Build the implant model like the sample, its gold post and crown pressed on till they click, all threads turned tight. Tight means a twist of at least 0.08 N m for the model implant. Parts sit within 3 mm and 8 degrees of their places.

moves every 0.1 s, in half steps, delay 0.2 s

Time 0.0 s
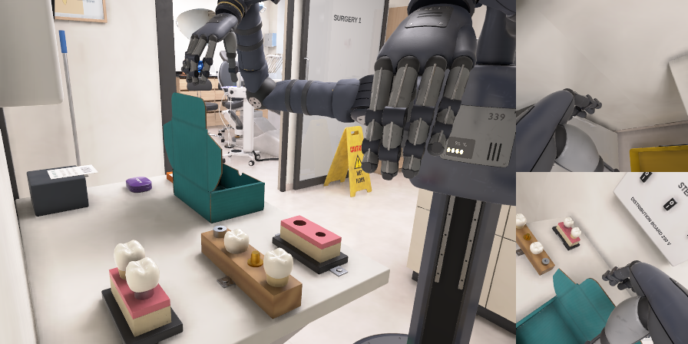C518 R480513452500600500446500416096t515488623i521606624m504606625r487607622l472604602e505526521 L534522338500600500554500584096t515512623i521394624m504394625r487393622l472396602e621505346

hold
B500500495
B500500482
R501500503 L499500502 B500500465
B500500449
R499500506 B500500439
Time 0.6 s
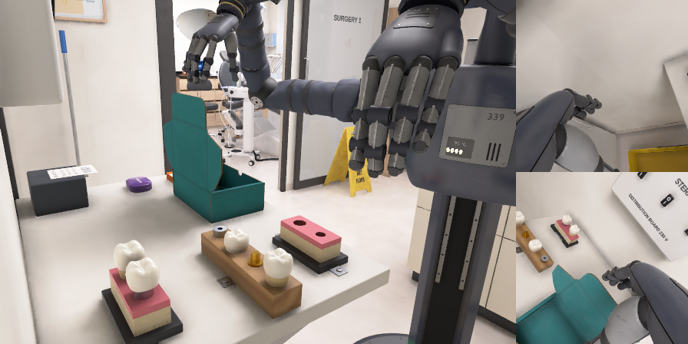C518 R480513459500600500442500418096t515488623i521606624m504606625r487607622l472604602e508526527 L528523342500600500558500581096t515512623i521394624m504394625r487393622l472396602e616505347

L498498504 B500500434
B500500435
B500500440
B500500451
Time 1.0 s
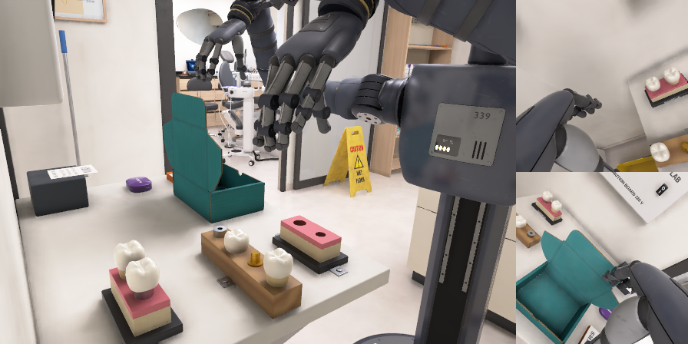C518 R483513489500600500428500431096t515488623i521606624m504606625r487607622l472604602e524526549 L508522364500600500572500569096t515512623i521394624m504394625r487393622l472396602e595505352

B500500466
B500500483
L503500494
R499500494
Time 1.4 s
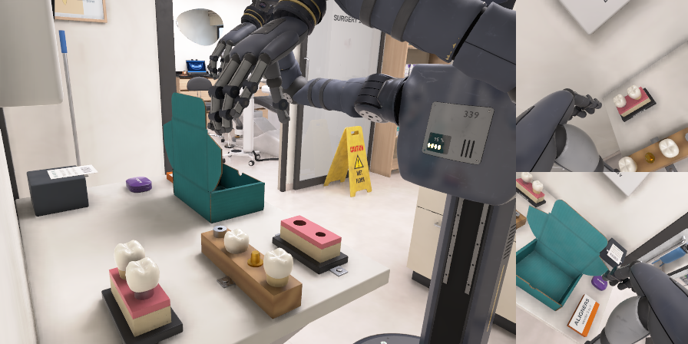C518 R488513505500600500420500439096t515488623i521606624m504606625r487607622l472604602e535526560 L498522378500600500580500560096t515512623i521394624m504394625r487393622l472396602e583505356

hold
R500500500 L500500500
hold
hold
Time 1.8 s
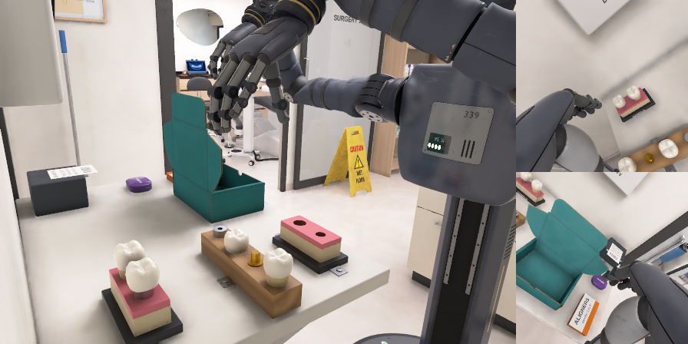C518 R487513504500600500421500439096t515488623i521606624m504606625r487607622l472604602e534526560 L499522377500600500579500561096t515512623i521394624m504394625r487393622l472396602e584505356

hold
hold
Lr500504501
Li501500500m501500500r500524499l501512505
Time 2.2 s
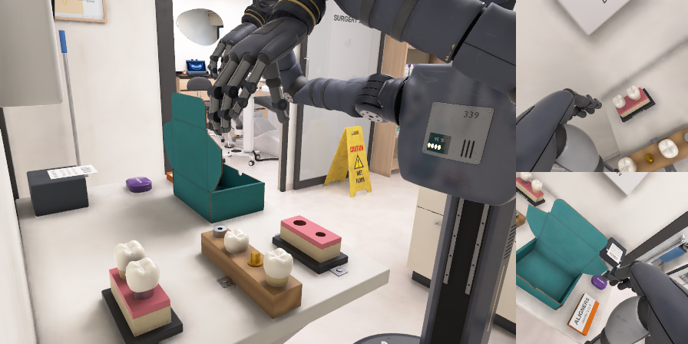C518 R487513504500600500421500439096t515488623i521606624m504606625r487607622l472604602e534526560 L499522377500600500579500561096t515512623i521394624m504394625r487393622l472396602e584505356

Li502500500m502500500r501558481l504543504
Li503500500r502560455l507563481
Lr503540449l506551455
Ll503524457
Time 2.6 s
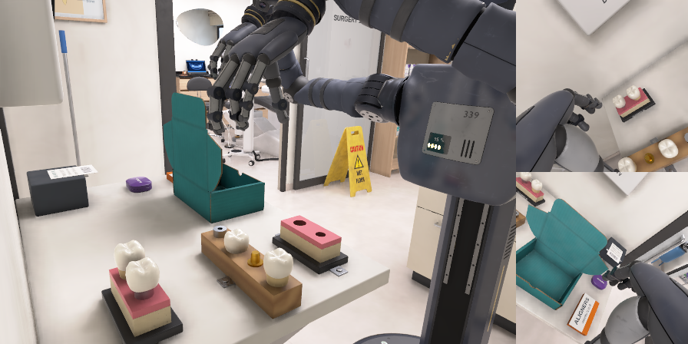C518 R487513504500600500421500439096t515488623i521606624m504606625r487607622l472604602e534526560 L499522377500600500579500561096t515512623i523395624m506394625r488448604l476437606e584505356

Ll500502476
Ll500500494
L500502502500502500500t500495501i500509501m500506500r500499496l500500496
L494512511500506500500t500488501i500515501m500512500
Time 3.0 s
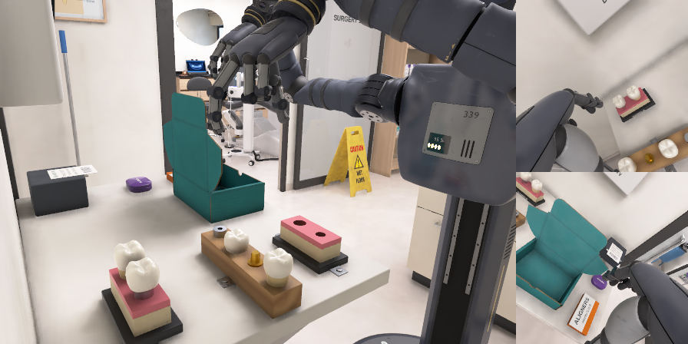C518 R487513504500600500421500439096t515488623i521606624m504606625r487607622l472604602e534526560 L499522377500600500579500561096t515512623i524394624m506394625r490460570l478461563e584505356

L487526524500510500500i500514501m500512500
L479540539500518500500t500487500i500512500m500512500
L473552548500524500500t500487500i500512500m500512500
L467562555500528500500t500486500i500511500m500512500e487520514
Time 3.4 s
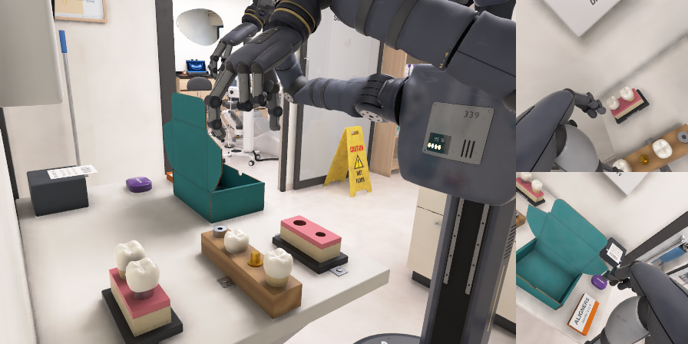C518 R488513504500600500421500439096t515488623i521606624m504606625r487607622l472604602e534526560 L496527382500600500584500554076t515500624i524411626m506407625r490459566l478461560e582508357

L468570553500528502500t500487500i500505500m500512500e492502511
L472574550500524502500t500495500i500505500m500505500e494494511
L478578543502518500500t500497500m500505500e492508511
L482578533t500501500i500501500m500501500e487522514
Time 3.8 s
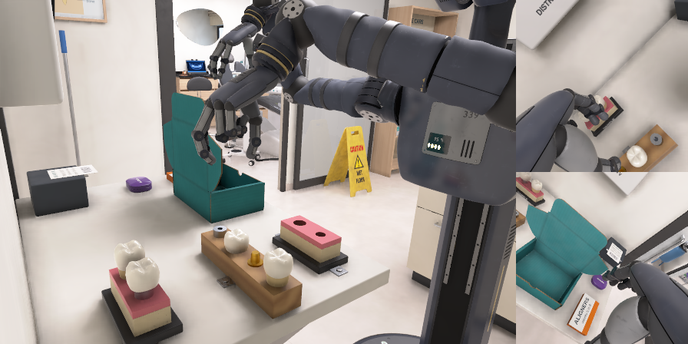C518 R487513504500600500421500439096t515488623i521606624m504606625r487607622l472604602e534526560 L489542394500600499593500536049t515485624i524420626m506421625r490459566l478461560e580510360

L485572524t501486498i499507499m500508498r500500499l501499498
L491556515t500499500i500501500m500501500r500501500l501500500
L495534507t501486498i499508499m500507499r500500499l501499499
L499516504t499505501i500497500m501498501r500500501l500500501
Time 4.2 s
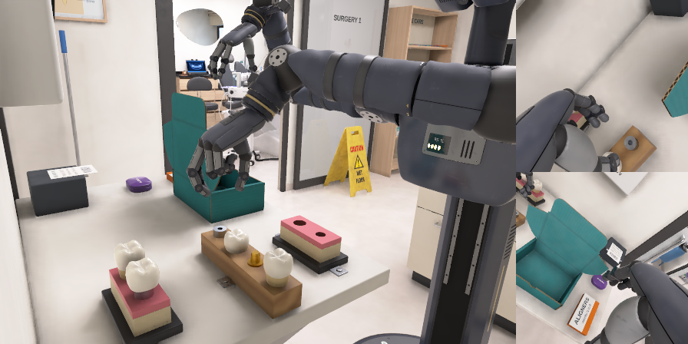C518 R487513504500600500421500439096t515488623i521606624m504606625r487607622l472604602e534526560 L486557399500600500594500533037t516478624i524426625m506426624r490460565l479461559e577516362

hold
hold
hold
L500512500t500499500i500502500m500501500
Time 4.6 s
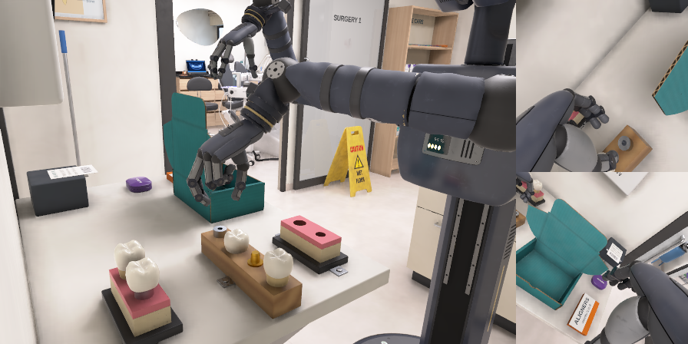C518 R487513504500600500421500439096t515488623i521606624m504606625r487607622l472604602e534526560 L486559400500600500594500533042t515482624i523424625m507424625r490460566l479461560e577517363

L500528500t500496500i500504500m500504500
L500544500i500504500
L498550500t500497500i500501500m500501500
L498544500t501490498i500504500m499504499r500500498l500500498
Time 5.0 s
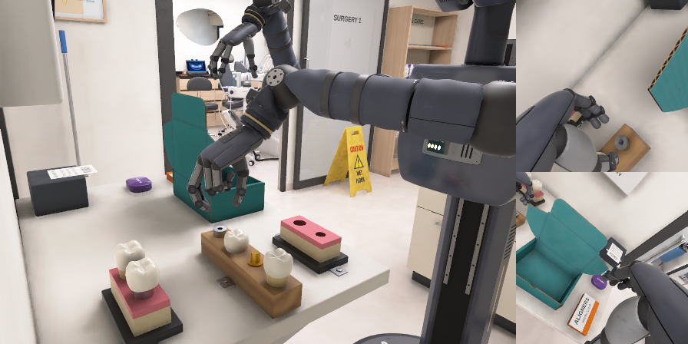C518 R487513504500600500421500439096t515488623i521606624m504606625r487607622l472604602e534526560 L486565400500600500594500533037t515479624i523427625m507427625r490460566l479461560e577520362

L500534500t500497499i500501500m500502499r500500499l500500499
L502528500t501490498i500505500m500506499r500500498l500500498
L502524500t499504501i500500501m500500501r500500501l500500501
L500514500m500499501
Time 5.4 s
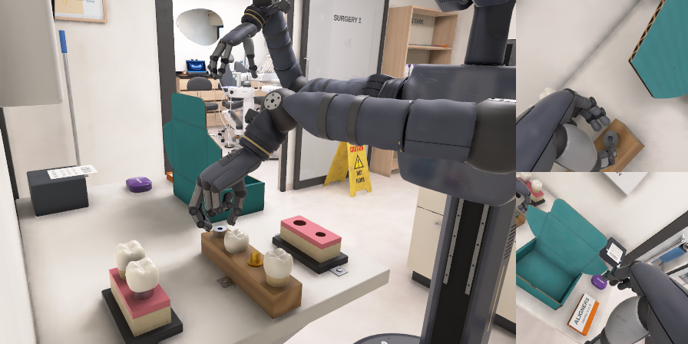C518 R487513504500600500421500439096t515488623i521606624m504606625r487607622l472604602e534526560 L485573400500600500594500533028t515473623i523429625m506430624r490460565l478461559e576525362

Li500499500
hold
Lt500496500i500506499m500504500
Lt500495500m500505500
Lt500495500i500505500m500505500
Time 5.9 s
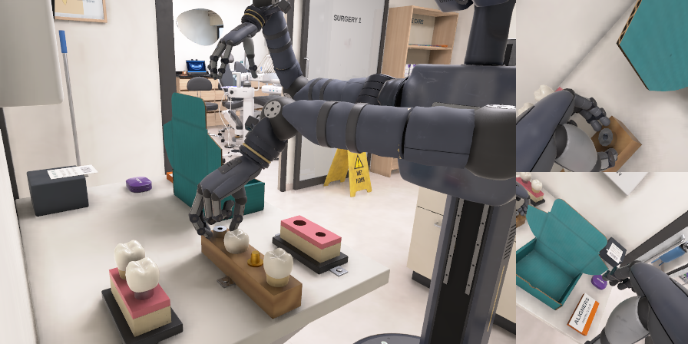C518 R487513504500600500421500439096t515488623i521606624m504606625r487607622l472604602e534526560 L485575400500600500594500533032t515477624i523430625m506429625r490460566l478461560e576526362

Lt500495500i500504500m500505500
Lt500496500i500504500m500505500
Lt500496500i500502500m500505500
Lt500501500i500499500m500505500
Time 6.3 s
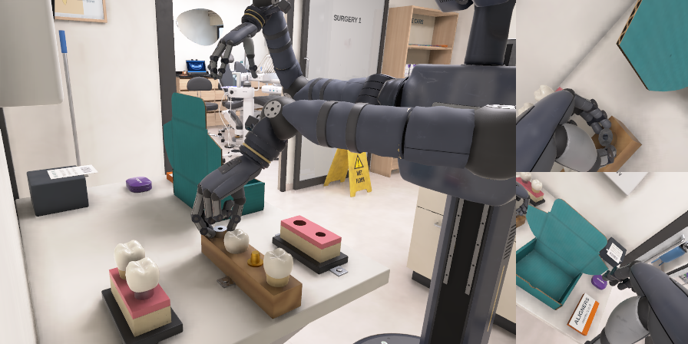C518 R487513504500600500421500439096t515488623i521606624m504606625r487607622l472604602e534526560 L485575400500600500594500533021t515472624i524435625m506435625r490460566l478461560e576526362

Lt501494499i500502500m500502499
Lt501485496i499507498m500505497r500500498l501500498
Lt502481494i499509497m499506496r500500497
Lt501486495i499507497m499506497l501499497
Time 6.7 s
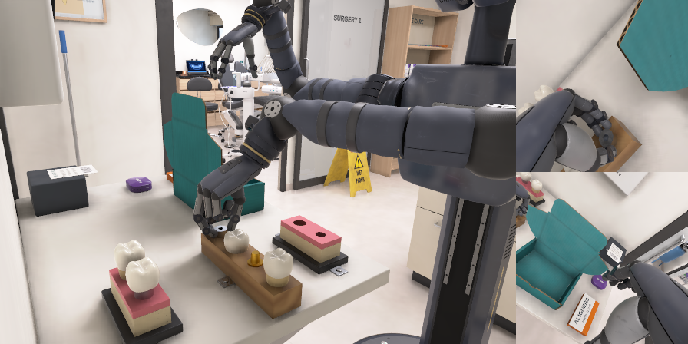C518 R487513504500600500421500439096t515488623i521606624m504606625r487607622l472604602e534526560 L485575400500600500594500533019t515471625i524436626m506438626r490460566l478461560e576526362

Lt502485495i499508497m499507497r500500497
Lr500500497l501500498
Lt502484495i498509498m500507497l500500498
Lr500500497l500500498
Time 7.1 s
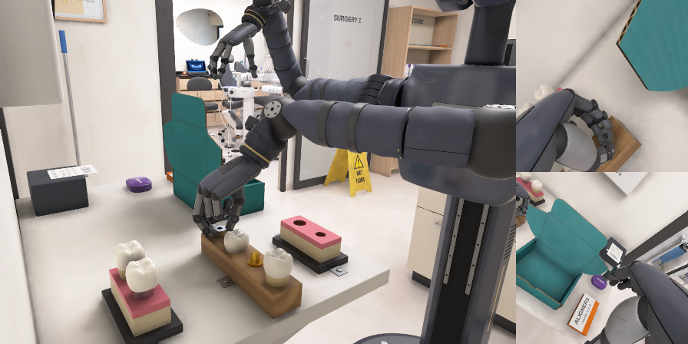C518 R487513504500600500421500439096t515488623i521606624m504606625r487607622l472604602e534526560 L485575400500600500594500533016t515469624i524437625m506439625r490460562l479460556e576526362

L500498500t502483495i498510497l500500498
L500482500m500508497r500500497l500499498
L500464500l500499498e500472502
L502448498t502482494r499499498l500499498
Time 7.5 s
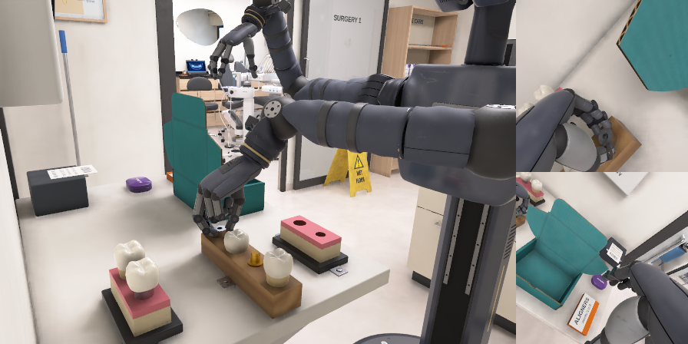C518 R487513504500600500421500439096t515488623i521606624m504606625r487607622l472604602e534526560 L485575400500600500594500533016t515469624i524437625m506439625r491460559l479460554e576525362

L506440499t502481494l500499498
L529442497i498510497
L558454494r500499499
L583474491t502479492i498511496m500509496
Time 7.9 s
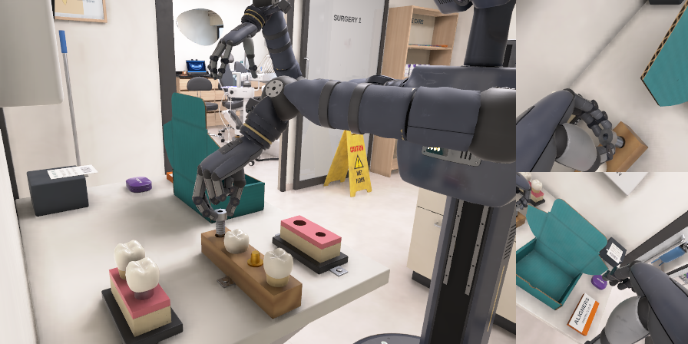C518 R487513504500600500421500439096t515488623i521606624m504606625r487607622l472604602e534527559 L486563400500600500594500533016t515469624i524437625m506439625r490459557l478459552e578518361

L599492492i498512496r500499499
L605502491r500498499
L605504491e554492441
L603504491
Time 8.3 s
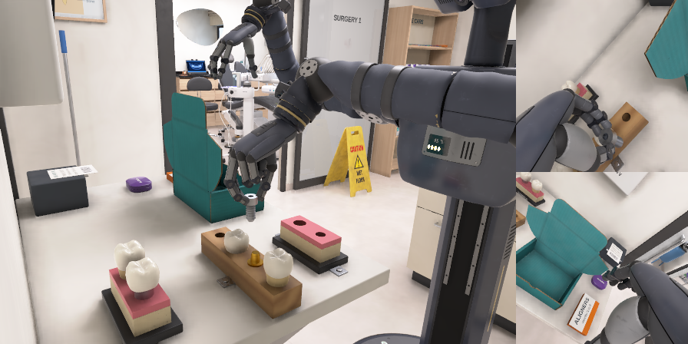C518 R487513504500600500421500439096t515488623i521606624m504606625r487607622l472604602e534527559 L505559398499600500594501533015t515468624i523437625m506439625r490458556l478458551e588516347

L595502491
L574504493
L551502497
L527502499
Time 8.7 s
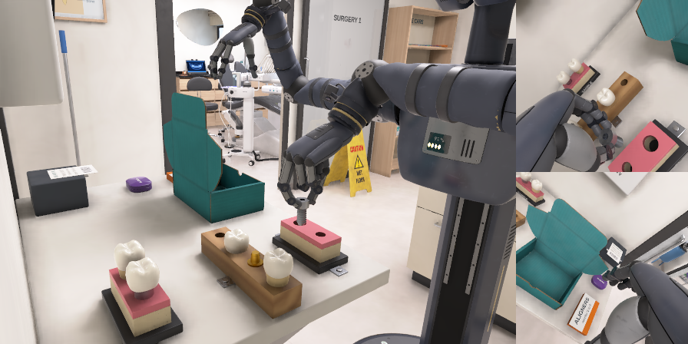C518 R488513504500600500421500439096t515488623i521606624m504606625r487607622l472604602e535526560 L526559396499600500594501533015t515468624i523437625m506439625r490457556l478458551e598515338

hold
hold
hold
L498512502
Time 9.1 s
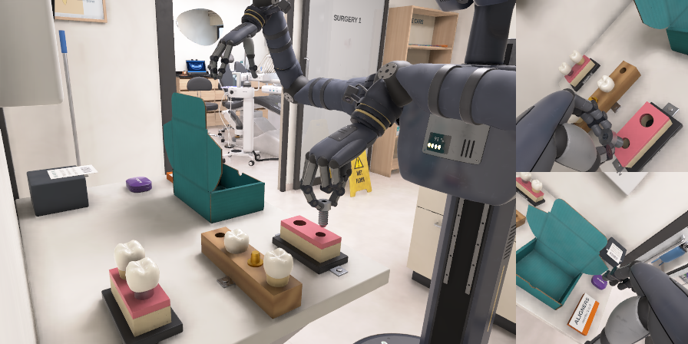C518 R487513504500600500421500439096t515488623i521606624m504606625r487607622l472604602e535526560 L531560396500600500594500533015t515468624i523437625m506439625r490457556l478458551e599515336

L497526504
L498532502
L500532502
L500532500e498512502
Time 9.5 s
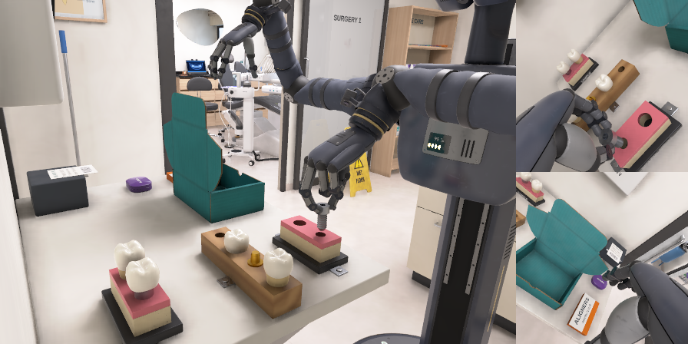C518 R487513504500600500421500439096t515488623i521606624m504606625r487607622l472604602e535526560 L530563397500600500594500533015t515468624i523437625m506439625r490457556l478458551e599518337

L500528500
L500516500
hold
hold
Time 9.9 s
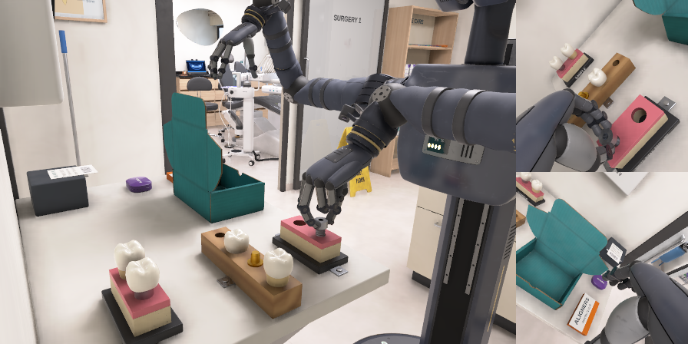C518 R488513504500600500421500439096t515488623i521606624m504606625r487607622l472604602e534526560 L530569396500600500594500533016t514469624i523438625m506439625r490457556l478458551e599520337

L500502500500520500500
L502502500500544500500
L502504500500568498500
L502504500500586498500e546512470
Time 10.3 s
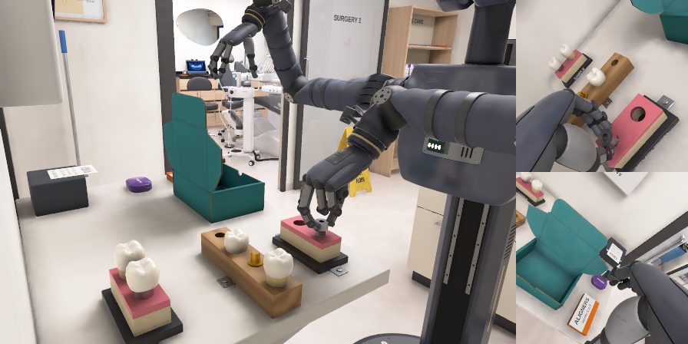C518 R487513504500600500421500439096t515488623i521606624m504606625r487607622l472604602e534526560 L530569396499600500597500524015t514469624i523437625m506439625r490457556l478458551e602521334

L502502500500590500500
L502504500502588500500e527500487
L502504500502586500500
L502502500500584500500
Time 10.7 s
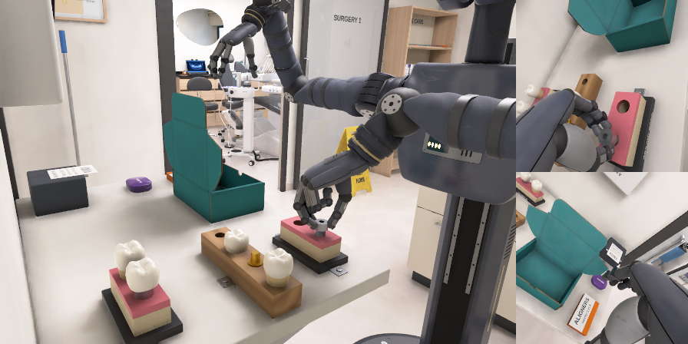C518 R487513504500600500421500439096t515488623i521606624m504606625r487607622l472604602e535526560 L530569396500600500593500464015t514468624i523437625m506439625r490457556l478458551e609522329

L502502500500588500500
L502502500500592500500
L502504500500596500500
L502504500500598498500e441522544
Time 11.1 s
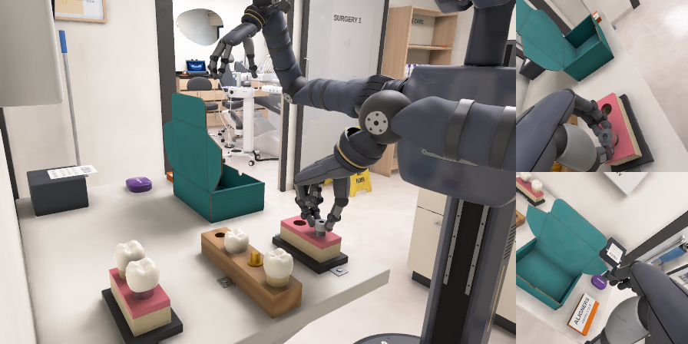C518 R487513504500600500421500439096t515488623i521606624m504606625r487607622l472604602e534527559 L530569396500600499561500420015t514469624i523437625m506439625r490457556l478458551e607527330

L502502500500598498500
L502502500500598500500e435490557
L502502500500590500500
L502502500500570498500
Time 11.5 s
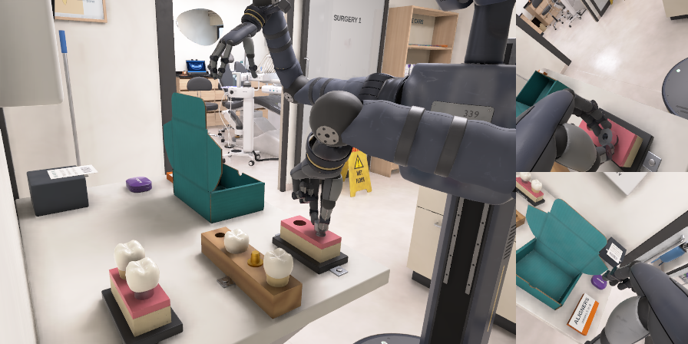C518 R487513504500600500421500439096t515488623i521606624m504606625r487607622l472604602e535526560 L530570397500600500485500401015t514469624i523437625m506439625r490457556l478458551e592531342

L502502498500546498500t502488497i499506498m500505498
L504500501500524500500t500499500i500501500m500501500e487490516
L504498501t500501500i500499500m500499500
Lt500502500i500497500m500497500
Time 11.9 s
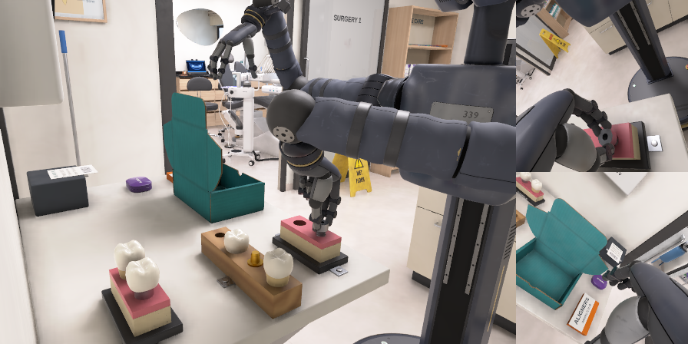C518 R487513504500600500421500439096t515488623i521606624m504606625r487607622l472604602e535526560 L530570397500600501443501418016t514469624i523437625m506439625r490457556l478458551e585529350

L502498500498488500500t500502499i500496500m500496500
L500498500498468500500t501503500i500495500m500494500r500501502l500501501
L500500500500444500500t502503500m500495500r500502504l500501504
L500500498500418500500m500496500r500504505l500501503e558504442
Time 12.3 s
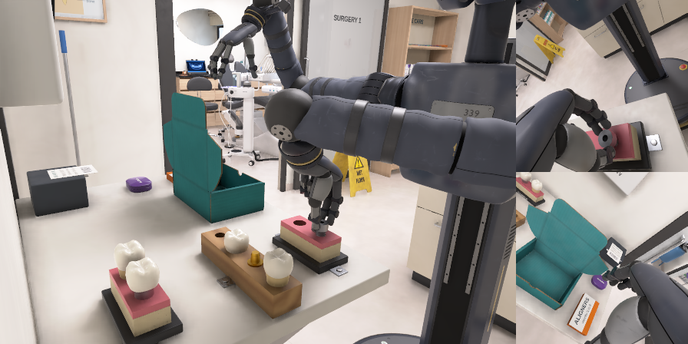C518 R487513504500600500421500439096t515488623i521606624m504606625r487607622l472604602e535526560 L530569397500600500447500415023t513473624i523434625m506436625r490457556l478458551e586529348

L501498496500402500500r500502506l501501505
L500498498502396502500i500499500r500500504l500500503
L500498500502398502500r500499503l500500503e569474448
L500498500502406500500r500500502l500500502
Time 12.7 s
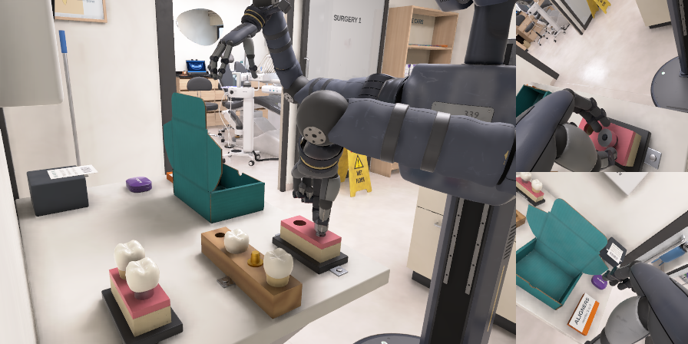C518 R487513504500600500421500439096t515488623i521606624m504606625r487607622l472604602e534526560 L530570396501600499507499400029t515475624i523431625m506431625r490460562l478460556e600529336

L500498500502412500500r500500502e543442475
L500498500502418500500r500500502
L500498500500422500500l500500501
L502500500500424500500e503446507
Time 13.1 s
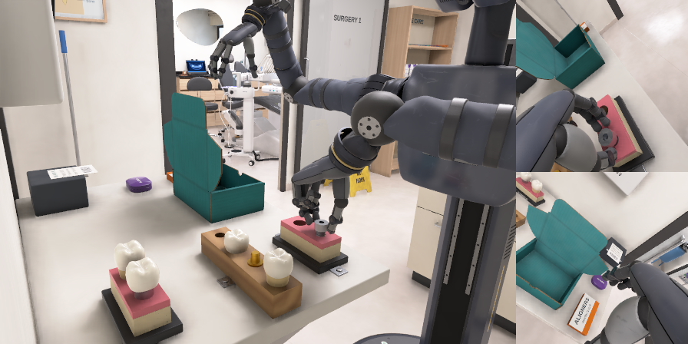C518 R487513504500600500421500439096t515488623i521606624m504606625r487607622l472604602e534526560 L530570396500600500563500422030t515476624i523431625m506431625r490460565l478460558e608522330

L500500500500422500500
L500500500500420500500l501501501
L500500500500412500500e462476530
L500498500500402500500
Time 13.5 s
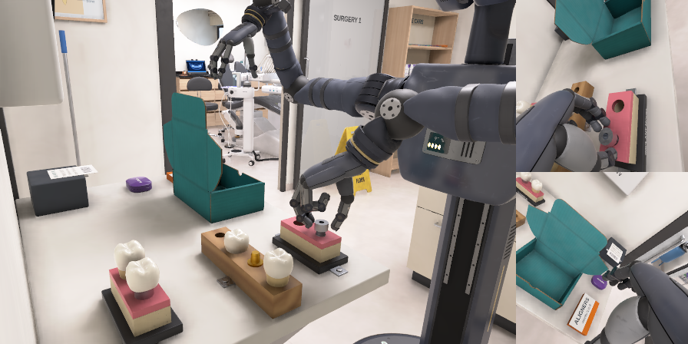C518 R488513504500600500421500439096t515488623i521606624m504606625r487607622l472604602e535526560 L530569396500600500595500469030t515476624i523431625m506431625r490459566l478460559e609510331

L500498500500396500500e435478553
L500500502500396500500
L500500500500408500500e435488565
L500500500500428500500
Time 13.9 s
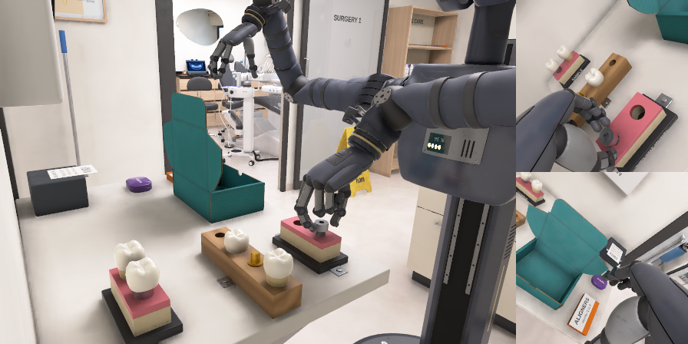C518 R487513504500600500421500439096t515488623i521606624m504606625r487607622l472604602e534526560 L530569396500600501589500546030t515476624i523431625m506431625r490460566l479461560e595505343

L500500500498454498500t500492500i500508500m500508500
L502500500500480498500t500497500i500501500m500501500
L502500500500494500500t501490498i500504499m500504499r500500498l500500498
Lt500501500i500504500m500504500r500501500l500500499
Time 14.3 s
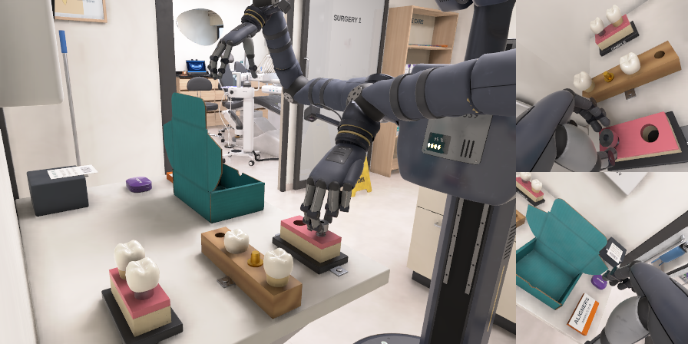C518 R487513504500600500421500439096t515488623i521606624m504606625r487607622l472604602e534526560 L530569396500600500559500581023t515473624i523434625m506434625r490460566l479461560e588505350

Li500503500m500504500l500500501
Li500500501m500503501r500500501l500500501
Lt500496499i500501499m500500499
L500500500500514498500t501487497i499505498m500504498r500499498l500500498
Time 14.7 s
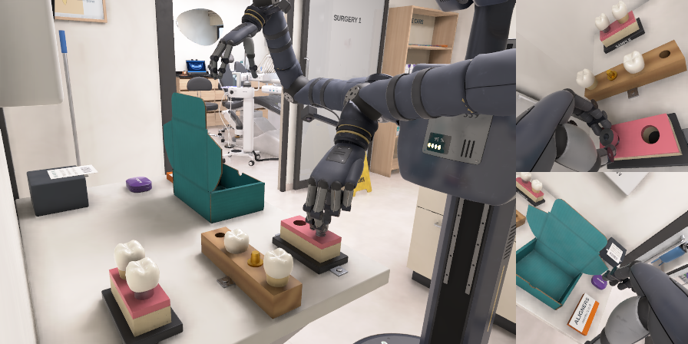C518 R487513504500600500421500439096t515488623i521606624m504606625r487607622l472604602e534526560 L530569396499600500558500581020t515472624i524436625m506438625r490460566l479461559e588505350

L500500500500534500500t502478493i499511497m500509496r500500497l501500497
L500500498500562500500t502482494i499509497m500508497
L498500498500586500500t502482494r500500497l501499497e560504440
L498500498502600500500i498509497r500500497
